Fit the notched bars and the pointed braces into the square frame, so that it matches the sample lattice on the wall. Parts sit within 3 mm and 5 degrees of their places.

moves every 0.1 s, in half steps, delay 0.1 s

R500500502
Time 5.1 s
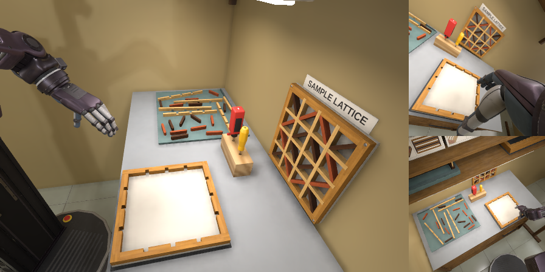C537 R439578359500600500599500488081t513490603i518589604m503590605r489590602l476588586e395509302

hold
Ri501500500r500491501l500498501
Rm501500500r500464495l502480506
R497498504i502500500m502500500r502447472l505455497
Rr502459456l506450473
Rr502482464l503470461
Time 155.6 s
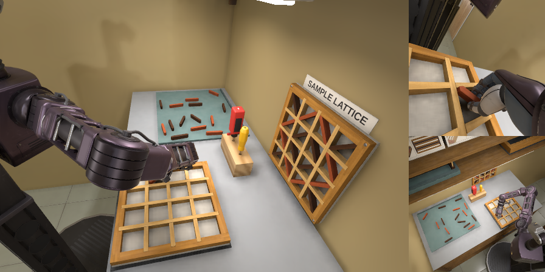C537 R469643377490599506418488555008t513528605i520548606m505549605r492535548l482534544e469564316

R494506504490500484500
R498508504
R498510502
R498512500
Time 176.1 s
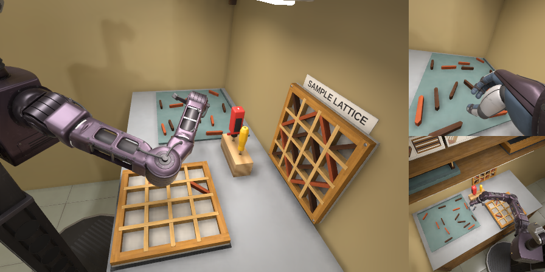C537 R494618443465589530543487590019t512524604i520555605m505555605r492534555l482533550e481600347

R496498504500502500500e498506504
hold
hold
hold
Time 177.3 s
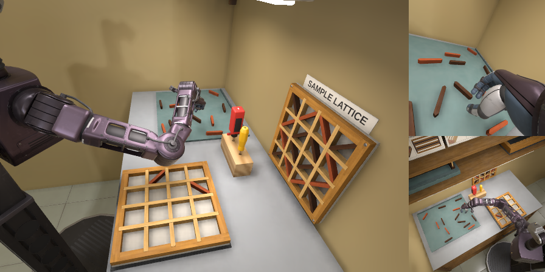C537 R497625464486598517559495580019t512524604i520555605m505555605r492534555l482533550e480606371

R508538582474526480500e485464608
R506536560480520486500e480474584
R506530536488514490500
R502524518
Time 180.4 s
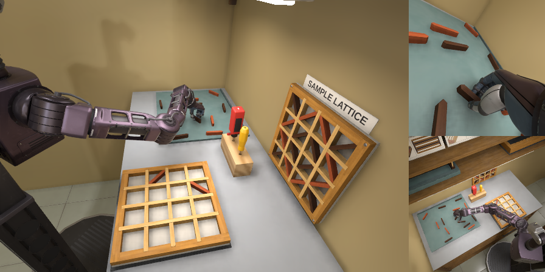C537 R500646480501600500573499568008t513530604i520551605m506551605r492534554l482533549e474605396

Rr500500498
R498492500r500500498l500500498
R498478500
R498458494
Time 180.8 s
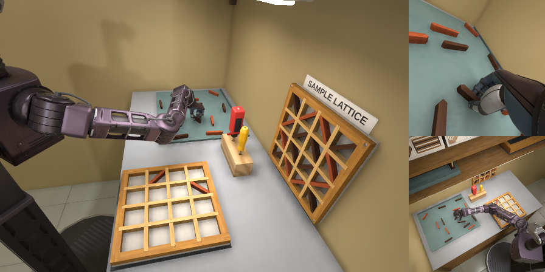C537 R500646480501600500573499568008t513530605i520551605m506551605r492533551l483533546e474605396

R500442482r499501499l500501499
R502438456502498498500e532470454
R506444422504496498500e548454416
R507458394504496498500t500507497r500501499l500501499e549450386
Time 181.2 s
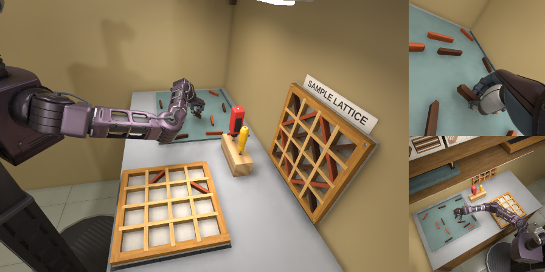C537 R500636477501600501573498569008t513530605i520551605m506551605r492534550l482534545e477601392

R507472382504496498500e537458374
R507484378504494498500
R507490378504494498500
R507496378504494500500
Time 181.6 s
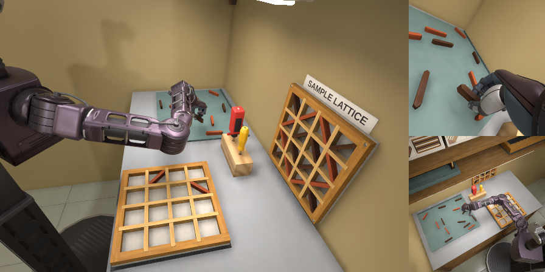C537 R502630455504600505571494571008t513530604i520551605m506551605r492535549l482535544e485593369

R507498378504494500500
R509498378504494498500
R509498378504494498500
R507500378504494498500
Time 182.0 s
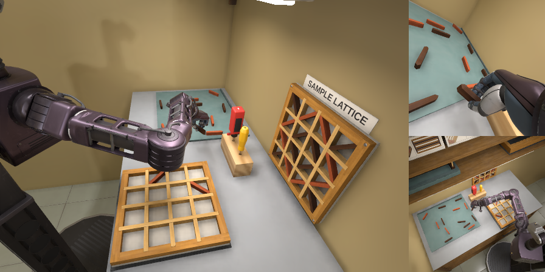C537 R505629431505600508568491573008t513530604i520551605m506551605r492535549l482535544e484581343

R507500380504496498500
R509500380504496498500e444410418
R509500380504494498500e440424430
R509500380504494500500e438434438
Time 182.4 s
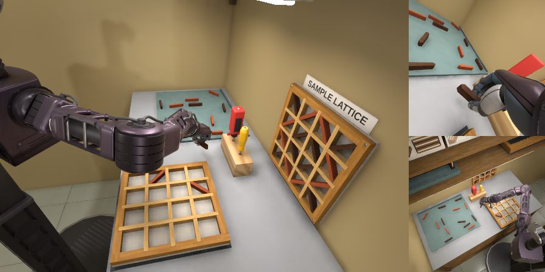C537 R506630410507599511565487575008t513530604i520551605m506551605r492535549l482535544e475562324

R509500378504494498500e440438450
R509498380506496498500
R509500380504494498500
R509500380504494498500t500506499m499496498r500501499
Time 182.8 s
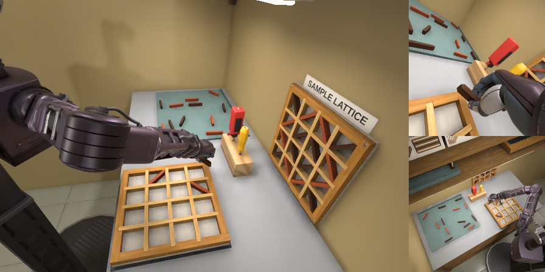C537 R509629387508599515562484577008t513530604i520551605m506551605r492535549l482535544e463551314

R509502384504494498500
R509504384506496498500
R509506382504496498500
R509508384504494498500
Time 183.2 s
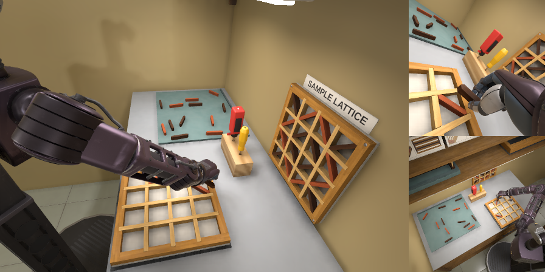C537 R511630360509598519559479578009t513530605i519551605m505550605r492536548l482535544e455544310

R509512390504494500500
R508520404504496500500
R506528422502496500500
R504530452
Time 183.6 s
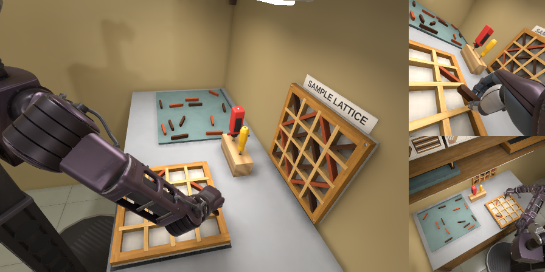C537 R513632340509597523556476580009t513530605i519551605m505550605r492536548l482535544e455546309

R502526480t499507498
R500520498
hold
hold
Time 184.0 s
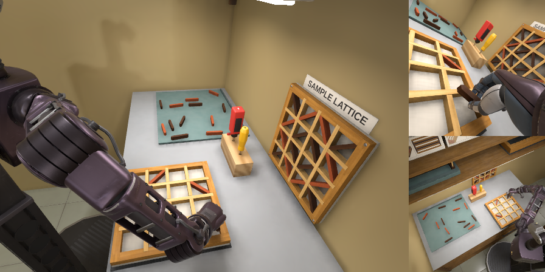C537 R513638331508597524555476580008t512530605i519551605m505550605r492536548l482535544e456551308

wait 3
R500500504
R500500506
hold
hold
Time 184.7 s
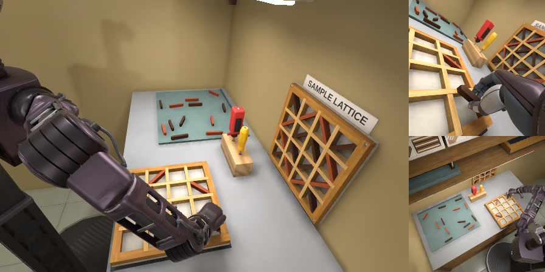C537 R514638331509597523555476580008t512530605i519551605m505550605r492536548l482535544e457551308

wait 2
R500502502502500500500
R498508502502498500500
R498512502502496500500
R498512500500496500500
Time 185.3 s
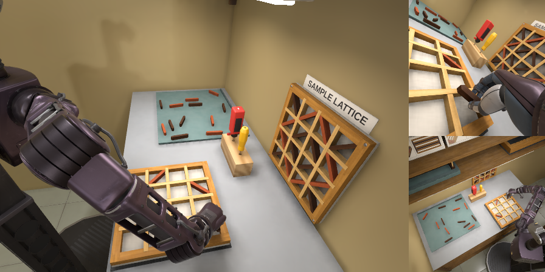C537 R514639331508597524554475580008t512530605i519551605m505550605r492536548l482535544e457552308

R498510500
R498508502
R500504502
R504502500498500498500
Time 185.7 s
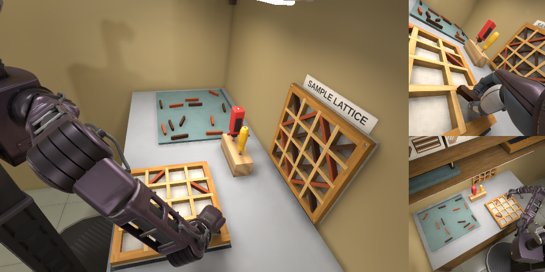C537 R513641331508597525553475581008t512530605i519551605m505550605r492536548l482535544e458554308

R504502500496500492500
R500504504492500488500
R496504504490500492500
R498502502490500500500
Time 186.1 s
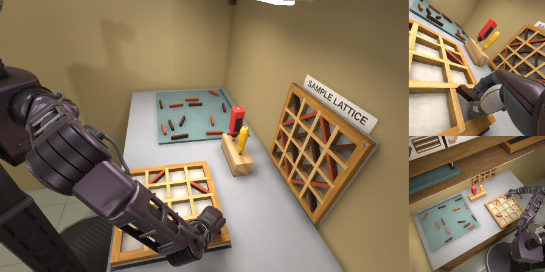C537 R514642331512597522552475582008t512530605i519551605m505550605r492536548l482535544e457555307

R500502502486500508500
R502502506480500512500
R502502508476500516500
R502502508476500516500
